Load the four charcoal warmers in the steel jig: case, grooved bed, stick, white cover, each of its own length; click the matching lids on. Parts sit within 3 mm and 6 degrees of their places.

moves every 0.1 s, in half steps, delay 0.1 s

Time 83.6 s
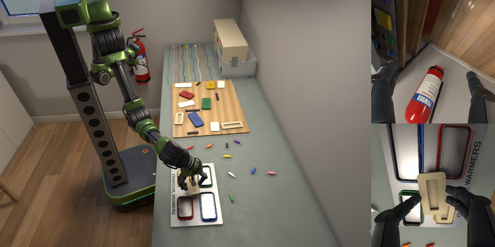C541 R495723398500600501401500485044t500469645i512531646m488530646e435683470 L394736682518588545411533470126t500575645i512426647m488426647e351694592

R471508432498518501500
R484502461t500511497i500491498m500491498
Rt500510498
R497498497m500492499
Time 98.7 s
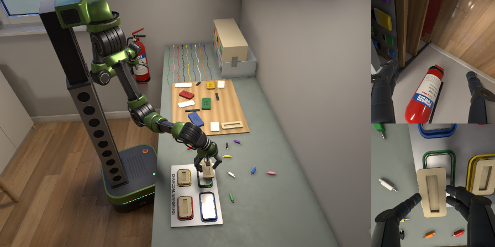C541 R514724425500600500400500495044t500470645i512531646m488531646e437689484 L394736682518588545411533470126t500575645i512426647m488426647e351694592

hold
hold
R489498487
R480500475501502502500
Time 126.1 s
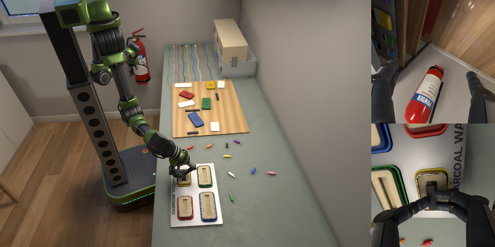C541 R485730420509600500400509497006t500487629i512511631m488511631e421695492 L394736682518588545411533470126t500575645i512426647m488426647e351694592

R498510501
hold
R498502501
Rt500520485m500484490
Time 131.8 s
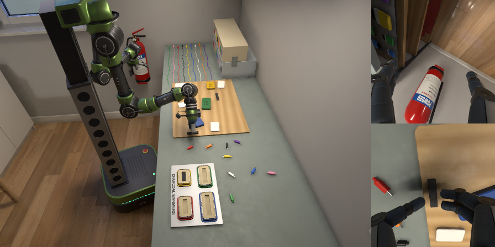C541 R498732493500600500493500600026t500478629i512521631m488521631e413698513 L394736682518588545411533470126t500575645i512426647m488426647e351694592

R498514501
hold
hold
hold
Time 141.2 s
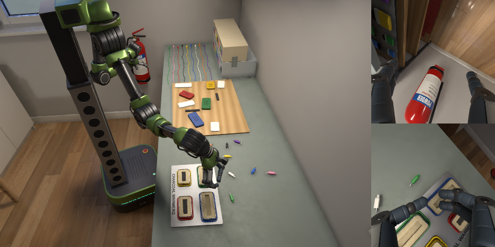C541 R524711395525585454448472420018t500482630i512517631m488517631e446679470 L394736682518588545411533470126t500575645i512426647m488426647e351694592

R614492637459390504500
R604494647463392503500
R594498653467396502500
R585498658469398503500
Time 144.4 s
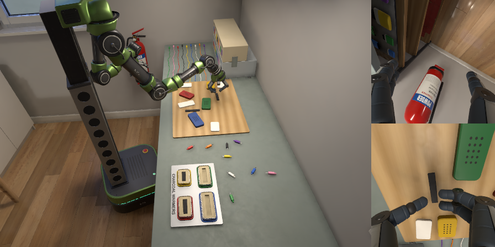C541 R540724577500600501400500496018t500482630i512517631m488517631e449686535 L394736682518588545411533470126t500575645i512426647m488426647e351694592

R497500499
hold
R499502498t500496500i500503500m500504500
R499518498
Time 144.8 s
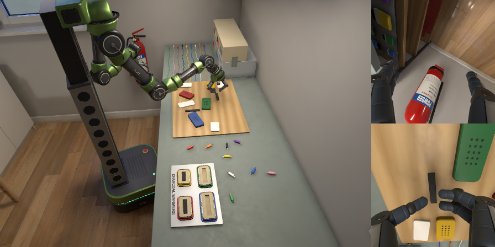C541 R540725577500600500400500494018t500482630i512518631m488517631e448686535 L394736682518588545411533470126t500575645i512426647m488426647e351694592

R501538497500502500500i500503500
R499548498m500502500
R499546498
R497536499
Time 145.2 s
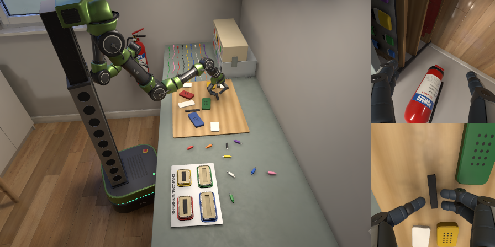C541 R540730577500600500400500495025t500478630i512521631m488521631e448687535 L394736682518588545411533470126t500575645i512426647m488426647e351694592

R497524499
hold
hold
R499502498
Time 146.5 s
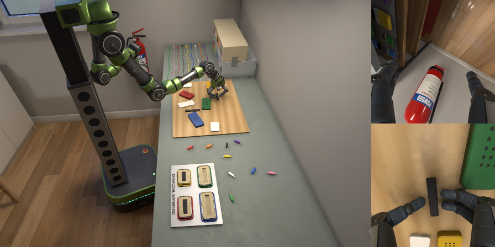C541 R540735577500600500400500495026t500478630i512521631m488521631e447687534 L394736682518588545411533470126t500575645i512426647m488426647e351694592

hold
Rt500505500i500495500m500495500
Rt500505500i500495500m500495500
Rt500505500i500495500m500495500
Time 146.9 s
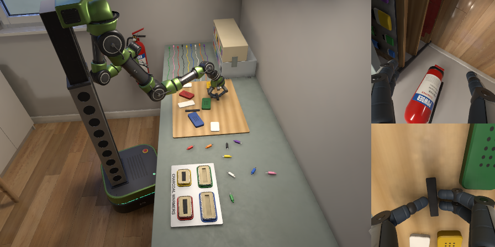C541 R540735577500600500400500495015t500483630i512516631m488516631e447687534 L394736682518588545411533470126t500575645i512426647m488426647e351694592

Rt500505500i500495500m500495500
Rt500501499i500499499m500499499
Rt500503498i500497498m500497498
Rt500504498i500496498m500496498
Rt500504498
hold
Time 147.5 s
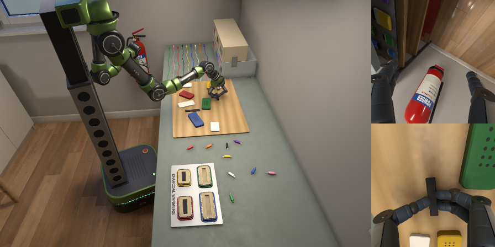C541 R540734577500600500400500495007t500488629i512512630m488512630e447687534 L394736682518588545411533470126t500575645i512426647m488426647e351694592

R497498499t500502499
R497496499
R497492499
R499486498
R499478498t500504498i500497498m500497498
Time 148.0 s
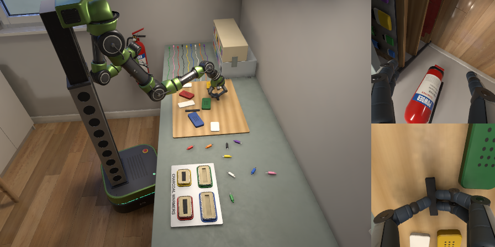C541 R540734577500600500400500495007t500488629i512512631m488512631e447687534 L394736682518588545411533470126t500575645i512426647m488426647e351694592

R501466497504504501500
R502450495511514502500t500505498i500496498m500496498
R509434488525532506500
R516418479541556508500t500506497i500495498m500495498
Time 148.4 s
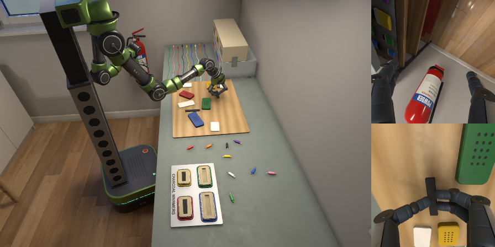C541 R541727576499600505400499502007t500488629i512512630m488512630e448687534 L394736682518588545411533470126t500575645i512426647m488426647e351694592

R524414468557582516500
R530418455565602521500t500507496i500494497m500494497
R536434440572616527500
R539454426570624530500t500508495i500493496m500493496
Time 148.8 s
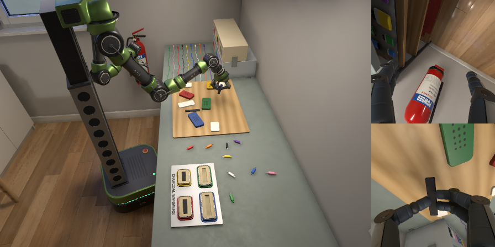C541 R545714571501592539414481547007t500488629i512512631m488512631e452686529 L394736682518588545411533470126t500575645i512426647m488426647e351694592

R543470412567628533500
R542484400564630534500t500509495i500492496m500492496
R543492384559632534500t500510494
R542500370553636534500
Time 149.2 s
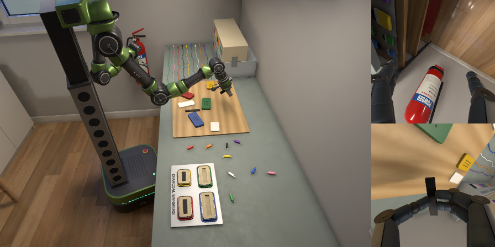C541 R553710557523575562468445578006t500488629i512512631m488512631e454686521 L394736682518588545411533470126t500575645i512426647m488426647e351694592

R539502354550636533500t500511493i500491495m500491495
R534504341546638532500
R528502330544636529500
R521500324539634526500t500512492i500490494m500490494
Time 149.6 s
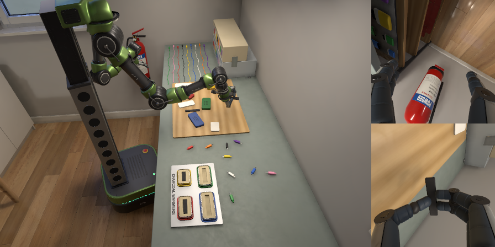C541 R560710532555566551535426557006t500488629i512512631m488512631e453687513 L394736682518588545411533470126t500575645i512426647m488426647e351694592

R512500321537630521500
R503498320534626517500t500513491i500489494m500489494
R492498320532622512500
R486496320531620510500t500514490i500488493m500488493
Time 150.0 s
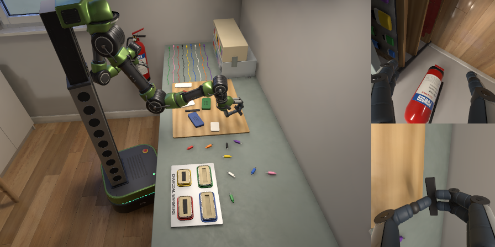C541 R562710506572566522565425511006t500488629i512512631m488512631e452687508 L394736682518588545411533470126t500575645i512426647m488426647e351694592

R476494322532620506500
R468492324532620501500t500515490i500487493
R456492327533622498500t500516489i500487492m500487492
R446492328537624495500
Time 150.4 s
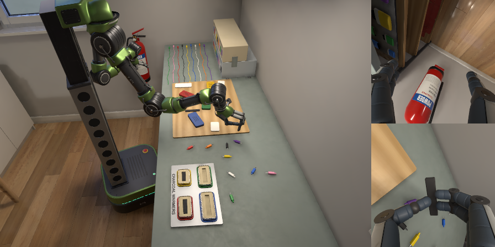C541 R559710477572568484556430456006t500488629i512512631m488512631e451687501 L394736682518588545411533470126t500575645i512426647m488426647e351694592

R435492332540626492500
R424494338543630489500t500517488i500486492m500486492
R413496349548634487500
R403500361554636485500t500518487i500485491m500485491
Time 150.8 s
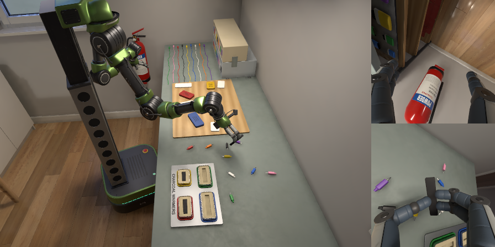C541 R549709449553572455507444418006t500488629i512512631m488512631e448688495 L394736682518588545411533470126t500575645i512426647m488426647e351694592

R396506378560634485500
R392512397564632483500t500519486
R392522418570630483500t500519485i500484490m500484490
R392532437577628483500
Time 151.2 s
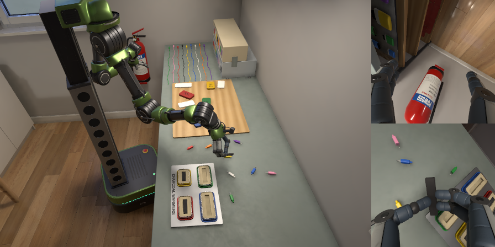C541 R532711429523585453440474424006t500488629i512512631m488512631e443688489 L394736682518588545411533470126t500575645i512426647m488426647e351694592

R398542458579620484500
R408554476578608487500
R426562491567588491500
R449566499549562493500
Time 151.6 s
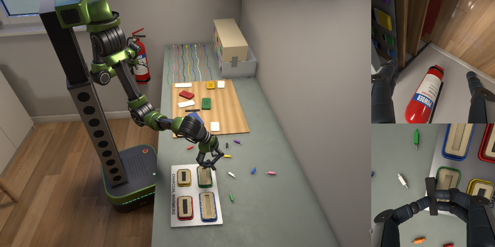C541 R516719422508598484404504473006t500488629i512512631m488512631e437689485 L394736682518588545411533470126t500575645i512426647m488426647e351694592

R469556503530538495500
hold
hold
R496502501
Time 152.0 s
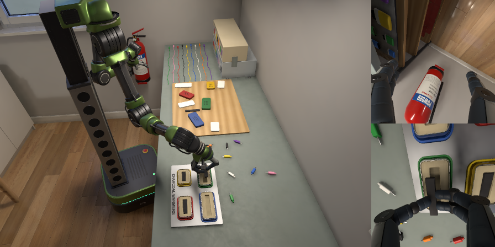C541 R511727423509600500400509496006t500488629i512512631m488512631e433691486 L394736682518588545411533470126t500575645i512426647m488426647e351694592

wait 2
R498498501500500500500
hold
R497500497
R494502489
R490506484
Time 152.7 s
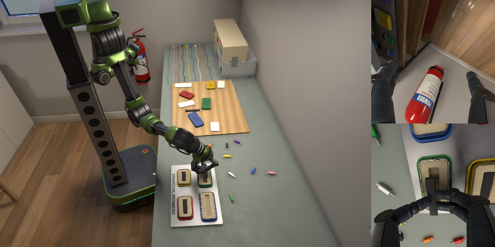C541 R511727423509600500400509496006t500488629i512512631m488512631e433691486 L394736682518588545411533470126t500575645i512426647m488426647e351694592

R489508483500502500500
R491512486
R495512491
R497512497
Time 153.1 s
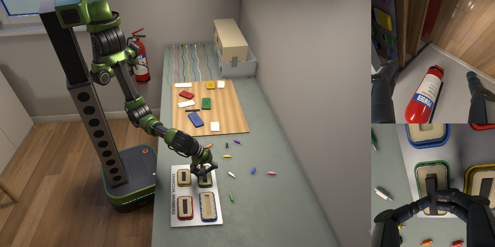C541 R510729420509600500400509497006t500488629i512512631m488512631e433690484 L394736682518588545411533470126t500575645i512426647m488426647e351694592

R498510501
R498508501
hold
hold
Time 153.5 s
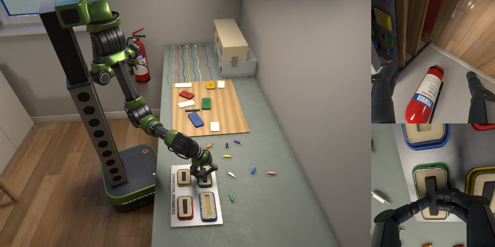C541 R509731419509600500400509497006t500488629i512512631m488512631e433690484 L394736682518588545411533470126t500575645i512426647m488426647e351694592

hold
hold
hold
R497498503
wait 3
Rt500515490i500487493m500488493
Rt500505497i500495498m500495498
Rt500499500i500501500m500501500
Rt500498500i500502500m500502500
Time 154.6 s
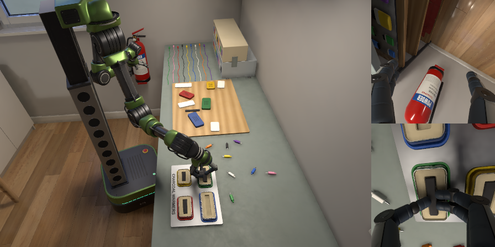C541 R509731420509600500400509497006t500488629i512512631m488512631e432690485 L394736682518588545411533470126t500575645i512426647m488426647e351694592

Rt500496500i500504500m500504500
Rt500495500i500505500m500505500
Ri500505500m500505500
hold
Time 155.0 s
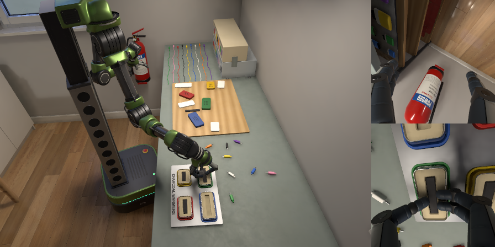C541 R509731420509600500400509497013t500484629i512514630m488514630e432690485 L394736682518588545411533470126t500575645i512426647m488426647e351694592

Ri500503501m500503501
R498496501
R497488503i500502501m500502501
R497472510500496500500
R497454520501492502500i500501500m500500501
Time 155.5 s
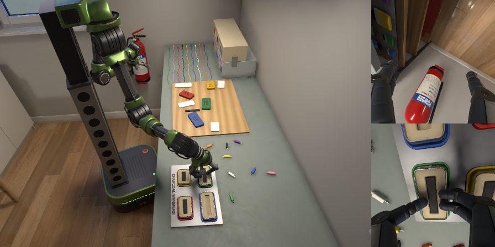C541 R509731420509600500400509497018t500482629i512518631m488518631e433690485 L394736682518588545411533470126t500575645i512426647m488426647e351694592

R494440549499482503500i500499500m500499500
R491434582499472504500
R486444620500458506500
R481458647498448507500
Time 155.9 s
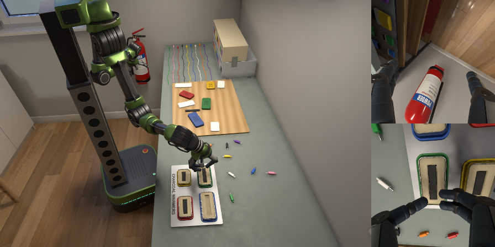C541 R509723426507600500401507489018t500482629i512518631m488518631e432691486 L394736682518588545411533470126t500575645i512426647m488426647e351694592

R480474667499440509500
R481482675499436509500
R479488678497436510500
R479492678497436510500
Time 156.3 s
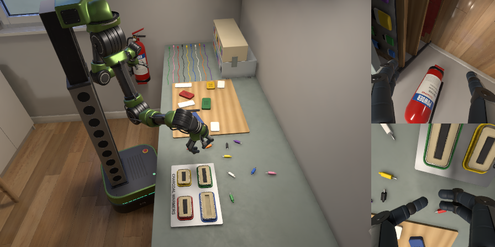C541 R506717454502600500410502456018t500482629i512517631m488517631e427695498 L394736682518588545411533470126t500575645i512426647m488426647e351694592

R479494678496436508500
R479496678496436508500
R479498678496436506500
R477500678496436506500
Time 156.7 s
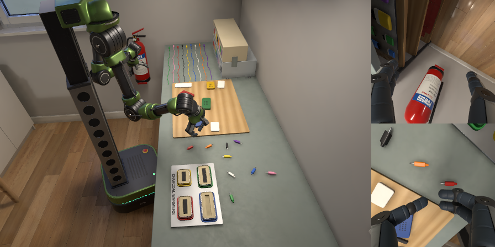C541 R503716478499600497428497431018t500482629i512517631m488517631e423697505 L394736682518588545411533470126t500575645i512426647m488426647e351694592

R477504678496436506500
R477510678494436506500
R479520676493436505500
R480528673492438503500
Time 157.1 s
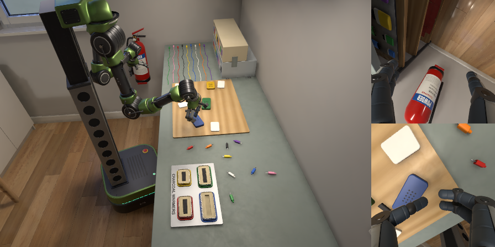C541 R500717507497600493457492410018t500482629i512517631m488517631e419697511 L394736682518588545411533470126t500575645i512426647m488426647e351694592

R480536661494442502500
R482538645496448501500
R483532619498458501500
R488520591498468501500
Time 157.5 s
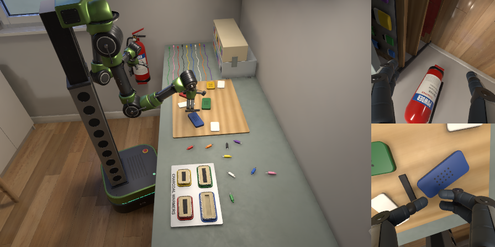C541 R497722532499599487488487402018t500482629i512517631m488517631e417698514 L394736682518588545411533470126t500575645i512426647m488426647e351694592

R491510557500480500500
R496504529
hold
R499500503500498500500
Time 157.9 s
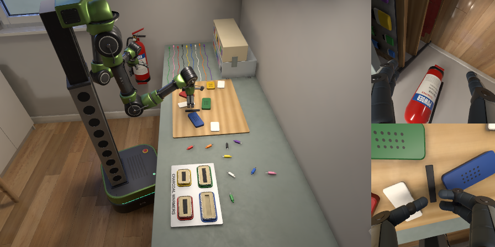C541 R496724544500599486502486401018t500482629i512517631m488517631e418697515 L394736682518588545411533470126t500575645i512426647m488426647e351694592

hold
hold
hold
hold
hold
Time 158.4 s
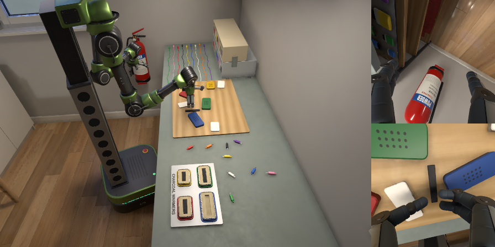C541 R496725545500599486503486401018t500482629i512517631m488517631e418697515 L394736682518588545411533470126t500575645i512426647m488426647e351694592

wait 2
R498520494t500495501i500504500m500504500
R498538494
R496550495t500496500
R497548497
R497536499
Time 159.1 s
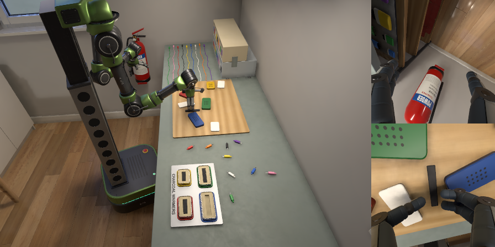C541 R496730544500599486503486401026t500478630i512521631m488521631e416698515 L394736682518588545411533470126t500575645i512426647m488426647e351694592

R497526499
hold
hold
hold
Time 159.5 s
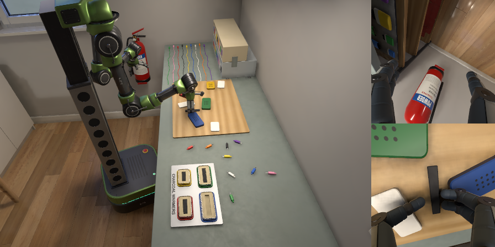C541 R496734544500599486503486401026t500478629i512521631m488521631e415698514 L394736682518588545411533470126t500575645i512426647m488426647e351694592

Rt500504501i500496500m500495500
Ri500495500
Rt500504501i500495500m500494500
Rt500505501i500495500m500494500
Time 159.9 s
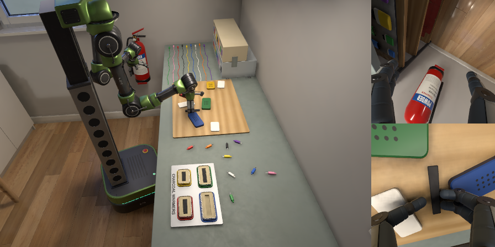C541 R496734544500599486503486401019t500482629i512518631m488517631e415698514 L394736682518588545411533470126t500575645i512426647m488426647e351694592

Rt500505500i500495500m500494499
Rt500505500i500495500m500494500
Rt500505500i500495500m500495500
Rt500499500i500495500m500500499
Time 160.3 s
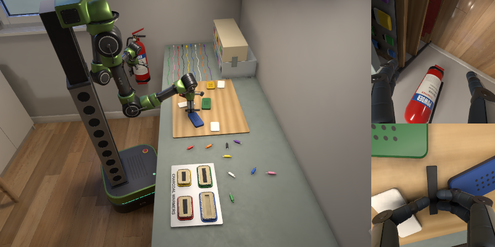C541 R496734544500599486503486401010t500486630i512514631m488512631e415698514 L394736682518588545411533470126t500575645i512426647m488426647e351694592

Rt500501499i500499499m500498499
Rt500504497i500497497m500496497
Rm500496498
hold
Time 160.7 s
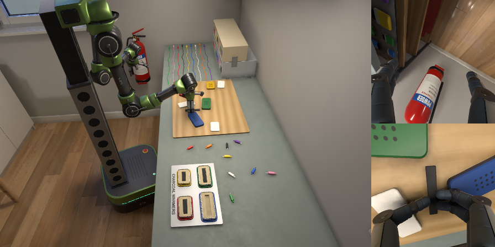C541 R496734544501599486503486401008t500488628i512513631m488512631e415698514 L394736682518588545411533470126t500575645i512426647m488426647e351694592

Rt500503499i500497499
R499500498
R499498498
R499494498
R497490499
R497484499
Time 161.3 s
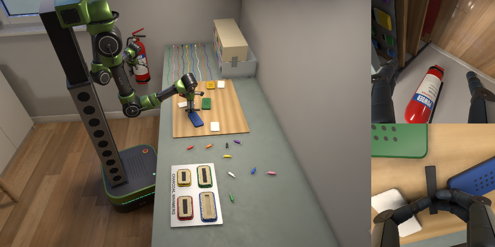C541 R496734544500599486503486401007t500488628i512513631m488512631e415698514 L394736682518588545411533470126t500575645i512426647m488426647e351694592

R497476499
R499460492502502499500t500504498i500497498m500495497
R501446478502508499500
R504436447502518499500t500505498i500496498m500494497
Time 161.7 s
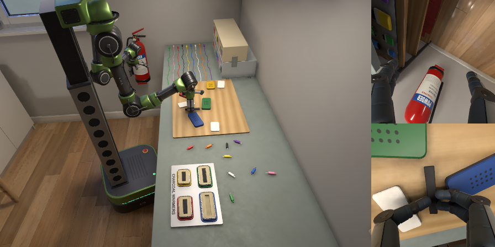C541 R496731544500599486503486401007t500488629i512512630m488512631e416698515 L394736682518588545411533470126t500575645i512426647m488426647e351694592

R507434414504532501500
R512446374504546501500t500506497
R514460344506558500500t500507496i500496498m500493497
R515474324506564498500
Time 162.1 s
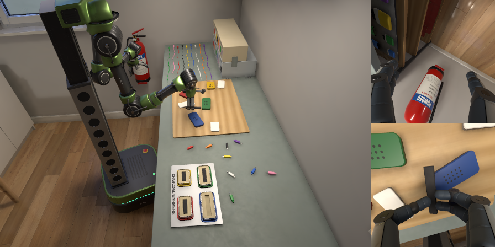C541 R497721532498599488488488401007t500488629i512511630m488511631e417698514 L394736682518588544411533470126t500575645i512426647m488426647e351694592

R514482316506568498500t500508495i500495497
R515488314505568496500t500509495i500494497m500492496
R515490314505568496500
R515492314503564497500t500510494m500491495
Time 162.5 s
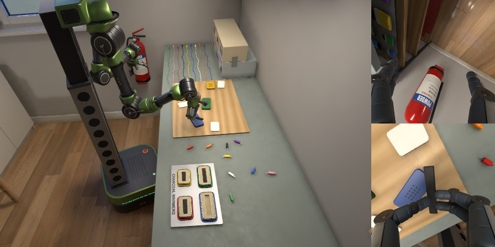C541 R501717501496600495450493414006t500488629i512511630m488511631e420697509 L394736682518588545411533470126t500575645i512426647m488426647e351694592

R515494314502562495500
R515498314502558495500t500511493i500493496m500490495
R515500314502556493500
R515500314502554493500t500512492i500492496m500489494
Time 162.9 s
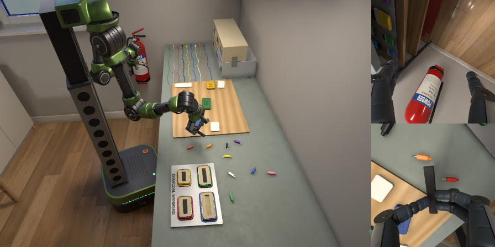C541 R504717471497600499423497436006t500488629i512511630m488511631e426696501 L394736682518588545411533470126t500575645i512426647m488426647e351694592

R515502314502550493500
R515502314502548493500t500513491i500491495
R515504314502544493500
R515506314500542494500t500514490m500488493
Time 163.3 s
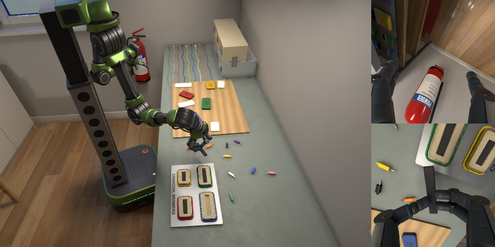C541 R507717441500600501409501459006t500488629i512511630m488511631e433691488 L394736682518588545411533470126t500575645i512426647m488426647e351694592

R516508315499540492500
R516508315499536492500t500515490i500490495m500487493
R515510318499534492500
R513518331499530492500t500516489i500489494m500486492
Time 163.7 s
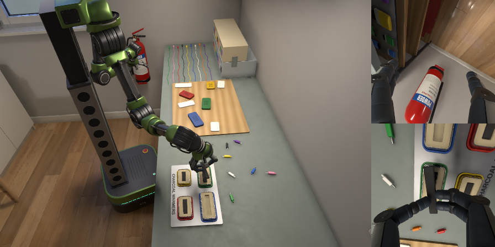C541 R509718415504600502403504478006t500488629i512511630m488511631e438685476 L394736682518588545411533470126t500575645i512426647m488426647e351694592

R513530353497526492500
R509540390498520494500t500517488i500488493m500485491
R506546428
R503536463497506499500
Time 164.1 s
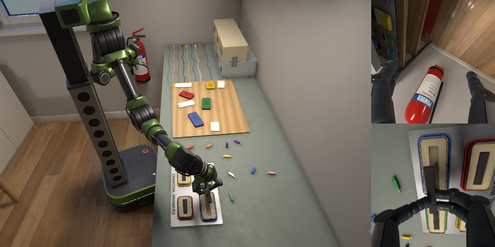C541 R512724389508600502401508494006t500488629i512511630m488511631e443673459 L394736682518588545411533470126t500575645i512426647m488426647e351694592

Rt500518486i500487492m500484490
R499508498497502499500
R498500501
Rt500519485i500486491m500483489
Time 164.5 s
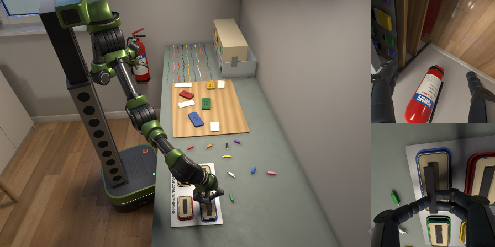C541 R512727386508600501400508496006t500488629i512511630m488511631e444671457 L394736682518588545411533470126t500575645i512426647m488426647e351694592

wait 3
R499498503
hold
hold
R496500499
R493502498
